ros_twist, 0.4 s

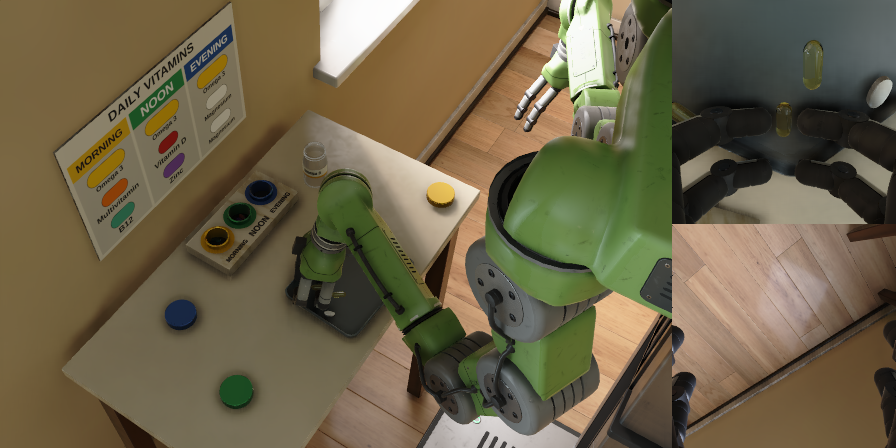R 269 -550 -8, 0 0 -100, 57 82 0, 126, tips 18 -74 147, 18 74 147, -18 74 147, -18 -74 147. L 449 90 6, 21 13 -97, -52 85 0, 14, tips 18 15 130, 18 -15 130, -18 -15 130, -18 15 130. Base. Camera 17 667 1144, 33 -50 -80, -84 -54 0

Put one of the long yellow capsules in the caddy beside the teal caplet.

right_twist: {linear: {x: 0.000, y: 0.000, z: 0.000}, angular: {x: 0.00, y: 0.00, z: 0.00}}
right_gripper: {position: 0.126}
right_thumb: {thumb_x: 0.000, thumb_y: 0.000, thumb_z: 0.000}
right_index: {index_x: 0.000, index_y: 0.000, index_z: 0.000}
right_middle: {middle_x: 0.000, middle_y: 0.000, middle_z: 0.000}
right_ring: {ring_x: 0.000, ring_y: 0.000, ring_z: 0.000}
left_twist: {linear: {x: 0.000, y: 0.000, z: 0.000}, angular: {x: 0.00, y: 0.00, z: 0.00}}
left_gripper: {position: 0.004}
left_thumb: {thumb_x: 0.000, thumb_y: -0.013, thumb_z: -0.001}
left_index: {index_x: 0.000, index_y: 0.014, index_z: 0.000}
left_middle: {middle_x: 0.000, middle_y: 0.013, middle_z: 0.001}
left_ring: {ring_x: 0.000, ring_y: -0.016, ring_z: 0.000}
cmd_vel: {linear: {x: 0.000, y: 0.000}, angular: {z: 0.000}}
